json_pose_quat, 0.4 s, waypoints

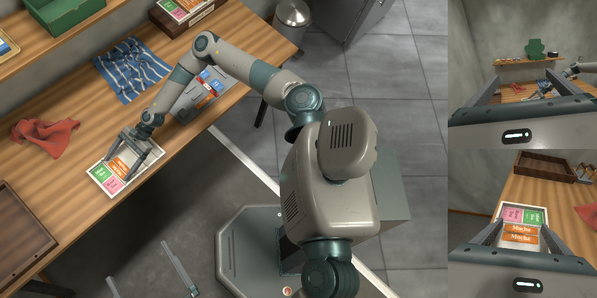R 700 -247 35, 58 55 -60, 69 -73 0, 105. L 526 196 589, 51 -86 -7, -85 -52 12, 128. Base. Camera 409 314 1496, -9 -40 -91, -100 4 8
{"right": {"position": [0.700, -0.247, 0.035], "rotation": [0.165, -0.832, -0.332, -0.414], "gripper": 0.105}, "left": {"position": [0.526, 0.196, 0.589], "rotation": [0.369, 0.657, -0.323, 0.573], "gripper": 0.128}, "base": [0.000, 0.000, 0.000]}

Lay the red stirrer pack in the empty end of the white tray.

{"right": {"position": [0.661, -0.289, 0.097], "rotation": [0.134, -0.852, -0.260, -0.435], "gripper": 0.065}, "left": {"position": [0.525, 0.196, 0.589], "rotation": [0.369, 0.656, -0.324, 0.573]}, "base": [0.000, -0.001, 0.000]}
